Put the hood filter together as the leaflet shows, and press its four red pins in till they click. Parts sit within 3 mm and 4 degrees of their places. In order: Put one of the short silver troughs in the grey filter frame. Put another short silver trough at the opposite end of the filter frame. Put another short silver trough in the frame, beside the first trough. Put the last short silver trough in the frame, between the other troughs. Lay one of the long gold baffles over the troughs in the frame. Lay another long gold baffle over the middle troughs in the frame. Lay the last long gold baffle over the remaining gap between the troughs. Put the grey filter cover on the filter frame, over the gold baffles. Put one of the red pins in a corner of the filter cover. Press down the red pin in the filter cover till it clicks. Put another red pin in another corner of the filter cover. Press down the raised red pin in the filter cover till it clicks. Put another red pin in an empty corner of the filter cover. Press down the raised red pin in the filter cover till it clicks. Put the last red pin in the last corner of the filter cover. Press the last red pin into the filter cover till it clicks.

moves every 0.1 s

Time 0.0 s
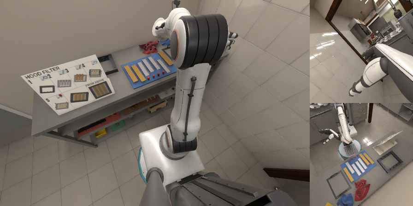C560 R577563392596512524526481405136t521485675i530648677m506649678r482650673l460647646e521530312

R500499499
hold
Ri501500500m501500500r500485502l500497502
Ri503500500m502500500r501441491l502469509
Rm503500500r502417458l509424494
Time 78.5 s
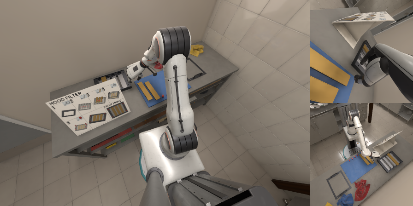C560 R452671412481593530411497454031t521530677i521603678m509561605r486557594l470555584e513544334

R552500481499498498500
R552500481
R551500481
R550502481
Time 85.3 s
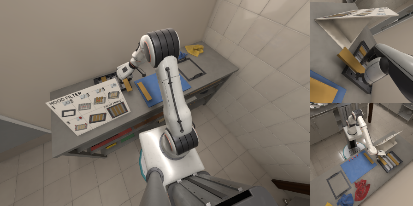C560 R433671410483593531411499454020t521540676i521600677m509563589r486561579l469559572e504546333

R449498511t500514497i502486498
R450499511502501502500
R450499510502501502500
R451500510
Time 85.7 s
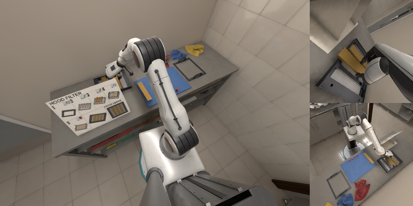C560 R407671415483593533410499456020t520540677i522600678m509564589r486561579l469559572e493554336

R457505509501501501500
R466511508
R481512505
R495510502
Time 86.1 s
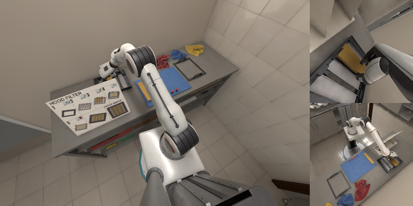C560 R395675418484593533410499457020t520540677i522600678m509564589r486561579l469559572e485564340

R501506500
R502503500
R501501500501500501500
hold
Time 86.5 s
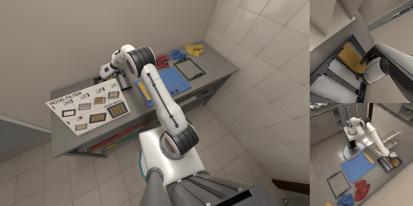C560 R395677418483592534410499457020t520540677i522600678m509564589r486561579l469559572e485565340

hold
R501499500
hold
hold
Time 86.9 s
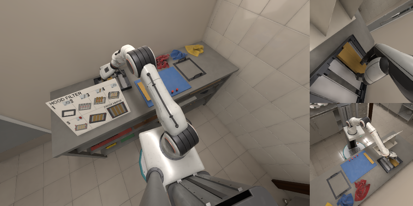C560 R395678418482592534410499457020t520540677i522600678m509564589r486561579l469559572e485565340

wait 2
R502498499
hold
R502497500
R502498500
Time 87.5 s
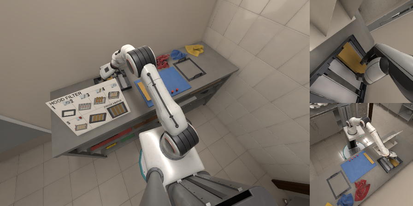C560 R395677418482592534410499457020t520540677i522600678m509564589r486561579l469559572e485565340

hold
hold
R503502501499501501500
R504506502
R503508501500500501500
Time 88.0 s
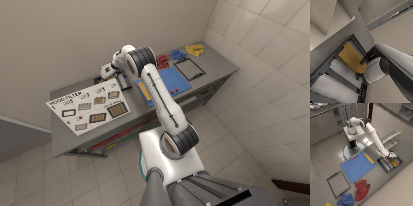C560 R396679419482592534409498458020t520540677i522600678m509564589r486561579l469559572e485566341

R502507499
R502506498
R502504498
R501504499498500500500
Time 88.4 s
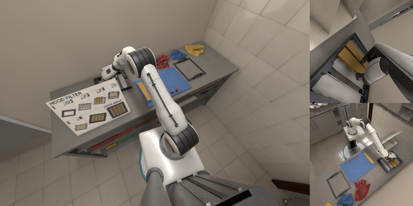C560 R396682418482592534409497458020t520540677i522600678m509564589r486561579l469559572e485567342

R501505500497500499500
R501505501498500499500
R501504500498500499500
hold
